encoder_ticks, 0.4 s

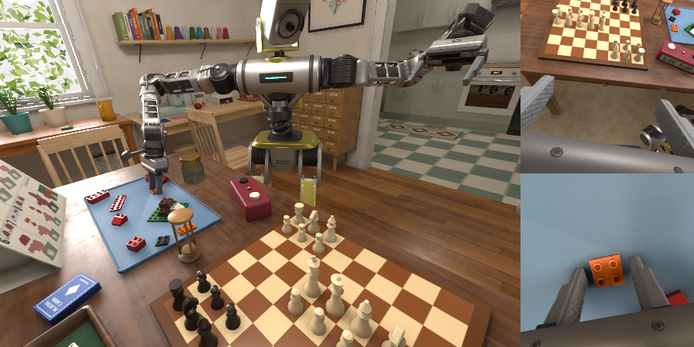R joints 50 89 -79 118 -117 60 68, 336 -421 20, 18 -10 -98, -50 -87 0, 46. L joints 102 126 -71 115 -46 80 -45, 266 434 352, 62 -50 -61, -65 -76 -4, 110. Torso joints 360. Base. Camera 986 155 428, -87 -23 -43, -23 97 -6
2613,3065,1150,3390,713,2726,2820,46,3203,3479,1244,3361,1520,2962,1535,110,360,0,0,2048

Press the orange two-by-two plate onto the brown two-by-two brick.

2612,3064,1149,3390,711,2724,2822,6,3203,3479,1243,3361,1520,2962,1535,110,360,0,0,2048
